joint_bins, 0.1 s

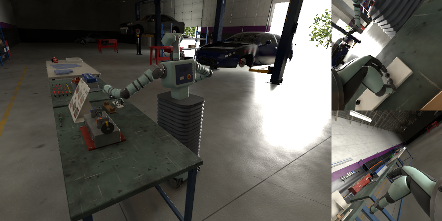R joints -7 73 -23 112 23 35 97, 402 -275 149, 21 98 -5, 98 -20 9, 81, tips 13 -10 103, 18 89 104, 3 90 105. L joints 26 52 -10 73 129 -119 -61, 427 392 7, 0 0 -100, 22 98 0, 11, tips 15 -23 91, 15 -56 92, 6 -37 62. Torso joints 228. Base. Camera -1099 1230 666, 66 -64 -38, -69 -72 2

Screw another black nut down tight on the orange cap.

128 128 128 128 128 128 128 255 128 128 128 128 128 128 128 128 128 128 128 128 127 128 128 128 35 128 128 128 128 128 128 128 128 128 128 128 128 128
